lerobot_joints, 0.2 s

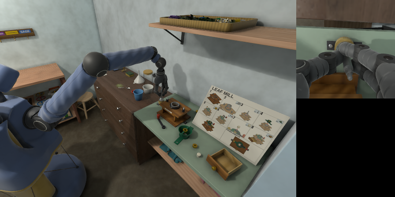R joints 0 135 -27 78 -72 47 119, 464 -949 86, 4 -3 -100, 73 -68 5, 0, tips 0 -12 175, 15 -1 175, -15 14 178. Torso joints 272. Base. Camera -509 -1015 699, 82 14 -56, 16 -99 -2
{"j1.pos": 0.1, "j2.pos": 134.6, "j3.pos": -26.6, "j4.pos": 77.8, "j5.pos": -71.7, "j6.pos": 47.2, "j7.pos": 119.5, "grip.pos": 0, "thumb_x.pos": 0.0, "thumb_y.pos": -12.4, "thumb_z.pos": 175.2, "index_x.pos": 15.2, "index_y.pos": -0.8, "index_z.pos": 174.6, "middle_x.pos": -15.2, "middle_y.pos": 13.9, "middle_z.pos": 177.8, "t1.pos": 271.9, "forward.pos": 0.0, "left.pos": 0.0, "turn_left.pos": 0.0}

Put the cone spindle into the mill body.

{"j1.pos": -1.0, "j2.pos": 135.8, "j3.pos": -27.0, "j4.pos": 75.6, "j5.pos": -72.6, "j6.pos": 49.5, "j7.pos": 117.2, "grip.pos": 0, "thumb_x.pos": 0.0, "thumb_y.pos": 1.6, "thumb_z.pos": 169.2, "index_x.pos": 15.2, "index_y.pos": -6.8, "index_z.pos": 171.6, "middle_x.pos": -15.2, "middle_y.pos": -2.1, "middle_z.pos": 171.8, "t1.pos": 272.1, "forward.pos": 0.0, "left.pos": 0.0, "turn_left.pos": 0.0}
